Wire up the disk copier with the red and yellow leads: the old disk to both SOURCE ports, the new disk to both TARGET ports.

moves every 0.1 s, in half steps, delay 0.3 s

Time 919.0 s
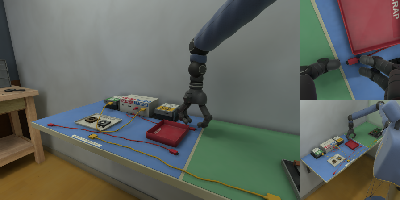C515 R552578418502600497436503577043t500466658i515532660m485532660e573441326

hold
R499510498
R500524500
R504530499500498498500
R509526496500496498500
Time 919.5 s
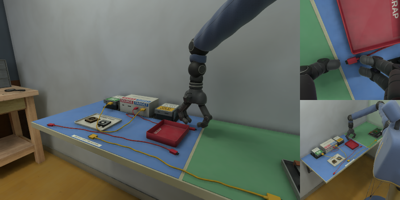C515 R552579418502600497436503577043t500466658i515532660m485532660e572441326

R518514494500490500500
R527502492500486500500
R533498492500484498500
R535498492500486498500
R531498493500486500500
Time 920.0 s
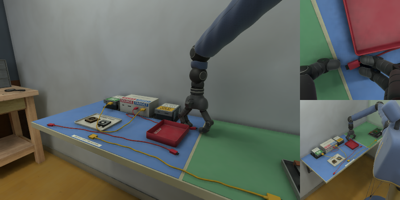C515 R555585418502600497432503574044t500466658i515532660m485532660e572443328

R522498493500490500500
R512498495500494498500
hold
hold
R499488498500510500500t500506500i500496500m500496500
